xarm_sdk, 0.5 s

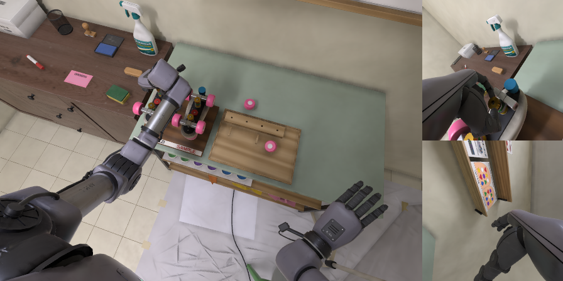R 444 -255 299, 75 -49 -44, 58 16 80, 96, tips 15 -12 123, 26 105 124, 5 106 125, -16 106 122, -40 102 103. L 505 477 161, -1 0 -100, -17 -98 0, 11, tips 15 -27 109, 22 -62 109, 5 -44 66, -12 -42 59, -28 -39 53. Base. Head 33 69. Camera 207 30 869, 30 20 -93, 54 -84 0
right.set_servo_cartesian([443.6, -255.3, 298.7, 118.9, 23.6, 69.5])
right.set_gripper_position(850)
right.move_thumb(15.0, -12.0, 123.1)
right.move_index(25.9, 105.4, 124.4)
right.move_middle(5.0, 106.2, 125.3)
right.move_ring(-16.1, 106.2, 121.7)
right.move_little(-39.7, 102.0, 103.2)
left.set_servo_cartesian([505.0, 476.8, 161.1, 179.9, 0.3, -10.1])
left.set_gripper_position(97)
left.move_thumb(15.3, -26.8, 108.6)
left.move_index(22.2, -61.7, 109.4)
left.move_middle(5.0, -43.8, 66.2)
left.move_ring(-11.6, -41.5, 58.8)
left.move_little(-27.6, -39.4, 52.8)
base.move(0.0, 0.0, 0.0)
head.move(32.9, 68.8)

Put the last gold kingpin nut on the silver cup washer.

right.set_servo_cartesian([443.8, -255.3, 298.9, 118.9, 23.6, 69.5])
right.move_thumb(15.0, -11.9, 123.1)
right.move_ring(-16.1, 106.2, 121.8)
left.set_servo_cartesian([508.8, 477.1, 161.5, 179.9, -0.2, -67.6])
left.set_gripper_position(0)
left.move_thumb(16.9, -35.4, 105.5)
left.move_index(21.7, -54.3, 105.9)
left.move_middle(5.0, -44.8, 63.3)
left.move_ring(-11.7, -42.5, 56.2)
left.move_little(-27.6, -40.4, 50.6)
base.move(0.1, 0.0, 0.0)
head.move(32.8, 68.8)
